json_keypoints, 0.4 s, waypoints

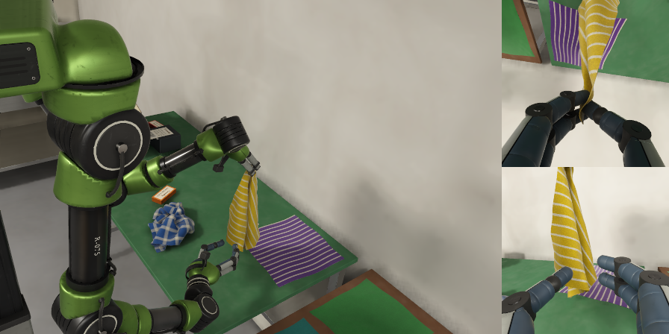R 478 -42 179, 92 38 9, 38 -93 0, 29, tips 0 -24 146, 12 22 146, -12 23 146. L 599 31 374, 62 1 -79, -5 100 -3, 0, tips 0 3 143, 12 -2 146, -12 -1 147. Base. Camera -121 -848 1071, 54 66 -52, 80 -59 9
{"right": {"points": [367.5, -87.0, 167.9, 468.9, -19.2, 178.6, 487.5, -64.7, 178.6], "thumb": [0.0, -23.8, 145.5], "index": [11.5, 22.5, 146.3], "middle": [-11.5, 22.5, 146.3]}, "left": {"points": [524.8, 29.8, 468.8, 598.2, 41.0, 374.1, 599.3, 21.1, 374.6], "thumb": [0.0, 2.8, 143.5], "index": [11.5, -2.3, 146.1], "middle": [-11.5, -0.7, 146.7]}, "base": [0.0, 0.0, 0.000]}

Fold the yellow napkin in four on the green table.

{"right": {"points": [357.0, -86.7, 167.2, 462.9, -25.5, 175.4, 478.5, -73.1, 175.7], "thumb": [0.0, -24.5, 145.6], "index": [11.5, 23.1, 146.4], "middle": [-11.5, 22.9, 146.3]}, "left": {"points": [516.7, 23.2, 441.8, 590.2, 33.0, 347.0, 591.1, 13.0, 347.7], "thumb": [0.0, -22.0, 127.2], "index": [11.5, 17.8, 134.2], "middle": [-11.5, 22.1, 132.3]}, "base": [0.0, 0.1, 0.000]}
